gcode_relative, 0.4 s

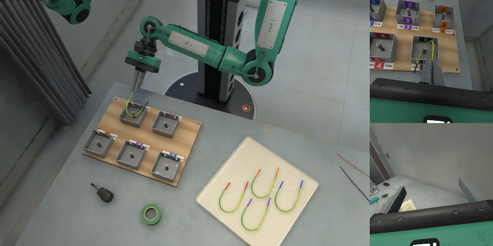R 585 -184 535, 66 75 -7, 75 -66 -2, 110. L 411 -99 96, 76 0 -64, 0 -100 0, 2. Camera 873 369 915, -43 -26 -86, -45 89 -5

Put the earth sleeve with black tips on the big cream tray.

T2 G91 G1 X-0.8 Y12.2 Z43.6 A-0.2 B0.6 C0.4 S0.1
